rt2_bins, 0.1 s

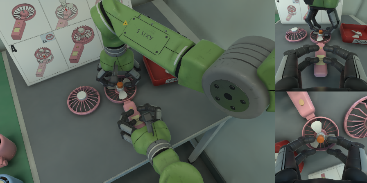R 535 -145 27, 0 0 -100, 64 77 0, 27, tips 19 -22 131, 18 22 131, -18 22 131, -18 -22 131. L 409 -104 44, 86 -26 -44, -29 -96 0, 8, tips 18 12 131, 18 -12 131, -18 -12 131, -18 12 131. Base. Camera 187 67 604, 41 -34 -85, -64 -77 -1

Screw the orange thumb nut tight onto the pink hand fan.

0 129 132 128 128 128 174 199 128 128 128 128 128 128 128 128 128 128 128 128 128 128 128 128 128 128 239 128 128 128 128 128 128 128 128 128 128 128 128 128 128 128
